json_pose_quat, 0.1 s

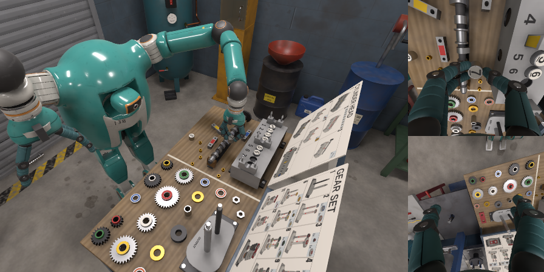R 418 -319 1205, 0 0 -100, 0 100 0, 126, tips 0 -75 146, 12 74 147, -12 74 147. L 505 262 934, -1 0 -100, 98 19 -1, 19, tips 0 19 145, 12 -17 146, -12 -18 147. Base. Camera 901 -341 1629, -49 53 -70, 73 69 1
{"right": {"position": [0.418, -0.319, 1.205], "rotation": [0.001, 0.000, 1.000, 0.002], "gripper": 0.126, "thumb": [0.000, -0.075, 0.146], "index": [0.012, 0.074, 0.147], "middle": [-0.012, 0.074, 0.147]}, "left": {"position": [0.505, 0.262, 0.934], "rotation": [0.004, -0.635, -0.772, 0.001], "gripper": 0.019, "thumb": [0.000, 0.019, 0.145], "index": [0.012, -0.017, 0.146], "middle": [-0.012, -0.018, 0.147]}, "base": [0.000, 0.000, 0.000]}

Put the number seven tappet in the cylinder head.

{"right": {"rotation": [0.000, 0.000, 1.000, 0.002]}, "left": {"position": [0.560, 0.257, 0.949], "rotation": [0.000, -0.635, -0.772, 0.000], "gripper": 0.005, "thumb": [0.000, 0.009, 0.141], "index": [0.012, -0.010, 0.144], "middle": [-0.012, -0.009, 0.144]}}
